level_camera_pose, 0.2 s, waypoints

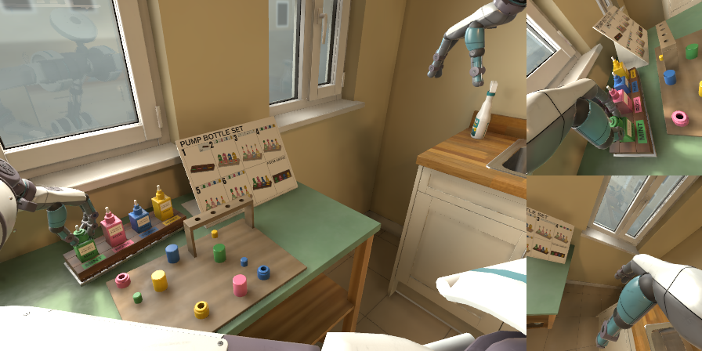R 499 136 814, 0 100 0, -24 0 97, 119, tips 21 -14 152, 30 130 154, 6 130 155. L -489 487 622, -1 100 4, -35 4 -94, 22, tips 27 -37 153, 34 -79 155, 8 -78 154. Base. Camera 1455, -1 46 89, 100 2 0
R625534454500600500476500597119t500500500i500500500m500500500 L378622406499600504465504406022t500500500i500500500m500500500 B500500500

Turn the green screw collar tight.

L378622406500600503459503409007t491468487i497518494m500515493
